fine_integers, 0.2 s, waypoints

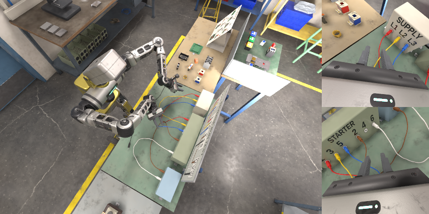R 471 -4 111, 67 -42 -61, -53 -85 0, 30. L 479 361 114, 63 47 -62, 60 -80 1, 32. Base. Camera 589 -338 1154, -16 40 -90, 89 46 5
47113,-379,11116,25200,-7290,12367,3013,47935,36125,11420,-24690,-8284,-12036,3214,0,0,0

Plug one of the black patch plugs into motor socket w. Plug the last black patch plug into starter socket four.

42272,-6259,11116,23318,-10266,11335,3413,42545,37841,11420,-22263,-11590,-10831,3614,-7,0,-5
